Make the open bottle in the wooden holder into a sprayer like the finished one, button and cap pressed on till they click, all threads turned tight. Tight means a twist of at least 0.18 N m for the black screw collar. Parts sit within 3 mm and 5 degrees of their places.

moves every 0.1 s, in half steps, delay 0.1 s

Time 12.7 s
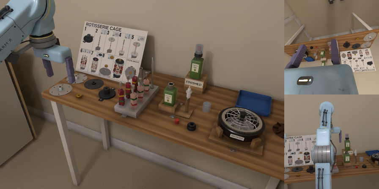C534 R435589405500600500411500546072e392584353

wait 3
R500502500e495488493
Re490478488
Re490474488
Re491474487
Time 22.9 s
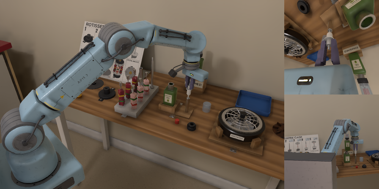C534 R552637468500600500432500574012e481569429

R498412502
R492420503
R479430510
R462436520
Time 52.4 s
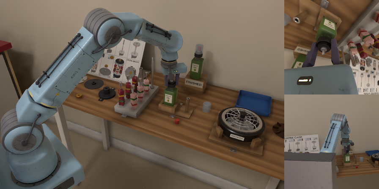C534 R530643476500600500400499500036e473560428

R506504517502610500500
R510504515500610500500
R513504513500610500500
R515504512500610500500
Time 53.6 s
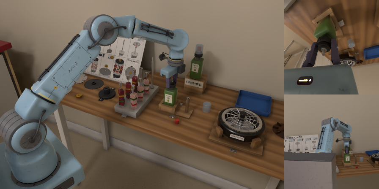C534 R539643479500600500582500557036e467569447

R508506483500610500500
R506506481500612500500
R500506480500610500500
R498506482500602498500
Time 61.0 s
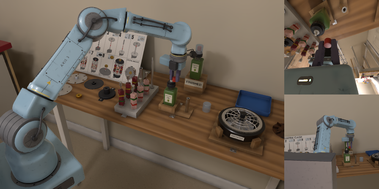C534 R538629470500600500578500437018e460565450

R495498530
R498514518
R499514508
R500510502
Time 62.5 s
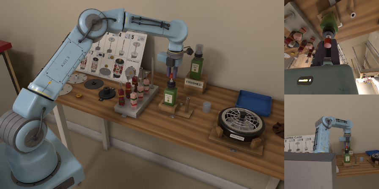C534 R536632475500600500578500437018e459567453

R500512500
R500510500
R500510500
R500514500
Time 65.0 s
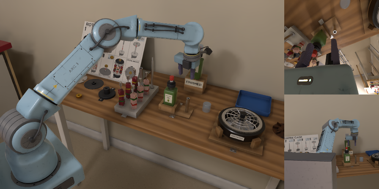C534 R560634471513599511567499426050e475578447

R582562486513512487500
R572570487509506491500
R557574490
R539572494
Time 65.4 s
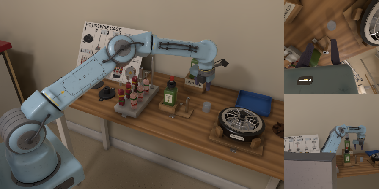C534 R576648468521596517562500421050e487592442

R523564496
R508550499
R504534500
R500518500
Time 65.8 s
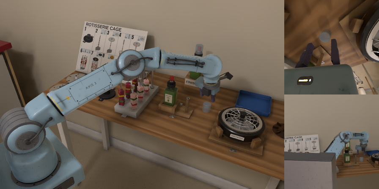C534 R581660467521596517562500421050e491600441

R500508500
hold
R500502500500502500500
hold
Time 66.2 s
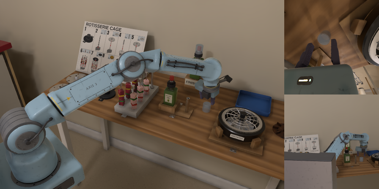C534 R581662467521596517562500421050e491600441

R500500500
hold
R500504502
R502510504
R502514504
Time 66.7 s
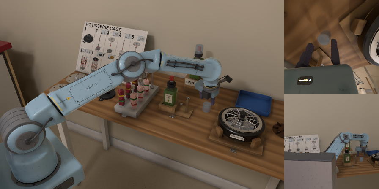C534 R581663467522596517561500421050e491601441

R502516502
R500522502
R500528502
R500524504
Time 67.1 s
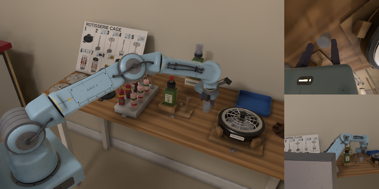C534 R581667468522596517561500421050e491604442

R498514504
hold
hold
R500500500500500500460
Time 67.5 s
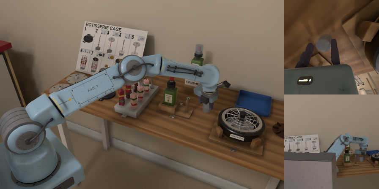C534 R581670468522596517561500421050e491604442

R500500500500500500460
R500500500500500500460
R500500500500500500462
hold
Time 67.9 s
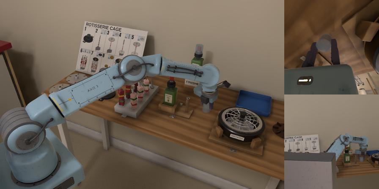C534 R581670468522596517561500421037e491604442

hold
hold
hold
R496476502
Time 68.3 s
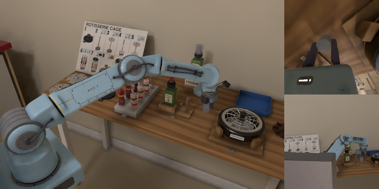C534 R581670468522596517561500421036e491604442

R488448501
R472426503
R457420508
R447416509
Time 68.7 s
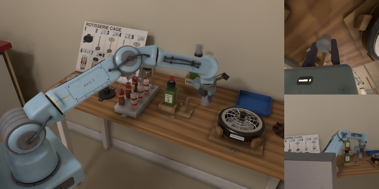C534 R575656469522596517561500421036e485592445

R441416508
R439420508
R439422510
R435424509
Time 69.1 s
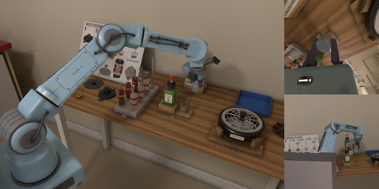C534 R562638471522596517561500421036e471574448

R433428509
R429432511
R429438511
R432452511
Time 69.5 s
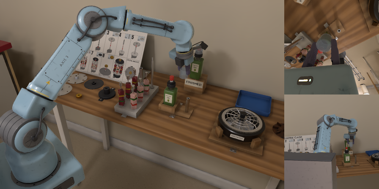C534 R547623474522596517561500421036e456560448

R443470508
R459498508
R471518505
R486524503
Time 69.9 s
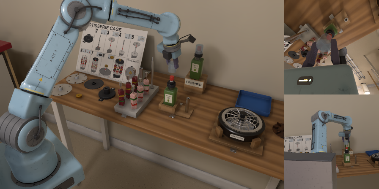C534 R537621475522596517561500421036e448555448

R496518500
R500510500500498500500
hold
hold
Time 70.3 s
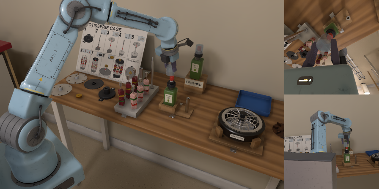C534 R536623475522596517562500421036e448555448

R500500500
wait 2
R502504496
R507506495
R509506493
R509508493
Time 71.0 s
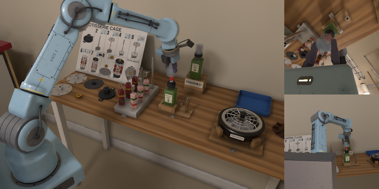C534 R537624474522596517562500421036e449556448

R505516494
R502524498
R500528500
R500530500
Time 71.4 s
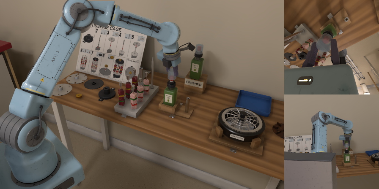C534 R538629474522596517562500421036e450557449

R500528500
R500522500
R500518500
R500514500
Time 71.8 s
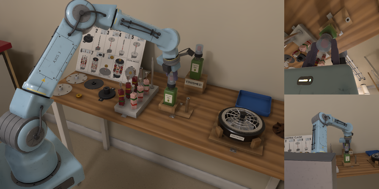C534 R538633474522596518562500421036e451558450

R500508500
R500500500
hold
hold
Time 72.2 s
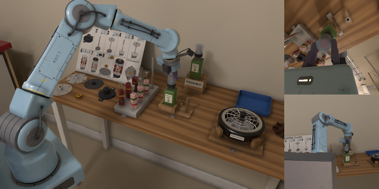C534 R538634474522596517562500421036e451558450

R500500500500500500511
hold
hold
hold
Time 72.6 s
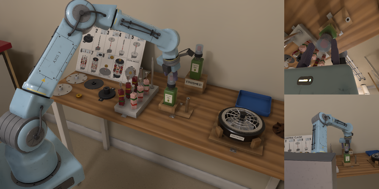C534 R538634473522596517562500421047e451558450

R500486500
R502462498
R501440494
R495428491
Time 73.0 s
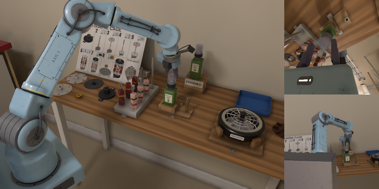C534 R538626473522596517562500421047e450556448

R483428488
R474438481
R464450476
R457464473
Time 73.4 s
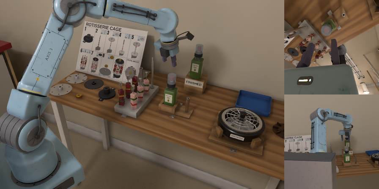C534 R533612469522596518562500421047e443548443

R460476474
R472486479
R485494488498500502500
hold
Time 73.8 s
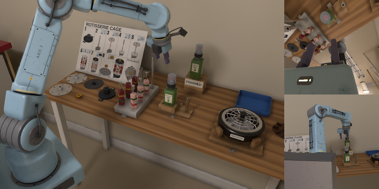C534 R526608465522596517562500421047e437543438

hold
hold
hold
hold
